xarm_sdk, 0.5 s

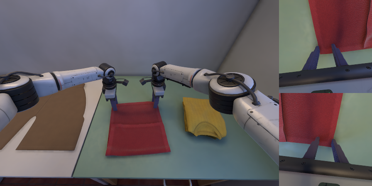R 605 -70 817, 0 0 -100, 99 14 0, 43. L 572 180 817, 0 0 -100, -99 -14 0, 43. Base. Head 3 45. Camera 151 4 1361, 71 4 -71, 5 -100 0
right.set_servo_cartesian([604.9, -69.8, 817.0, 179.9, 0.2, 97.8])
right.set_gripper_position(287)
left.set_servo_cartesian([571.7, 179.6, 816.8, -179.9, 0.1, -82.2])
left.set_gripper_position(284)
base.move(0.0, 0.0, 0.0)
head.move(3.0, 45.1)

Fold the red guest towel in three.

right.set_servo_cartesian([604.3, -69.9, 813.5, 179.9, 0.2, 97.8])
right.set_gripper_position(253)
left.set_servo_cartesian([571.2, 179.5, 811.7, -179.9, 0.1, -82.2])
left.set_gripper_position(258)
base.move(-0.1, 0.0, 0.0)
head.move(3.0, 45.2)
